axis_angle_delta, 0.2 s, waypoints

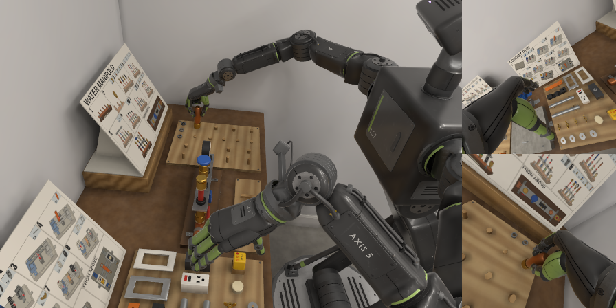R 567 -516 875, 0 0 -100, 99 -13 0, 18, tips 15 29 124, 24 60 126, 6 64 125, -9 40 62, -20 39 56. L 519 298 1113, 0 0 -100, -100 0 0, 96, tips 15 12 123, 21 -106 124, 4 -106 125, -13 -107 122, -28 -104 102. Base. Camera 584 650 1635, -11 -76 -64, -99 8 8

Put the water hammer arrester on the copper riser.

right position: 0.0 0.0 0.0; gripper: 0.3; thumb: 0.2 1.7 -0.5; index: -0.2 -1.1 -0.3; middle: -0.1 -0.9 -0.3; ring: 0.0 0.0 -0.3; little: 0.1 0.1 -0.2
left position: 0.0 0.0 0.0; rotation: -0.90 -0.44 0.02 0.1
base: 0.0 0.0 0.0
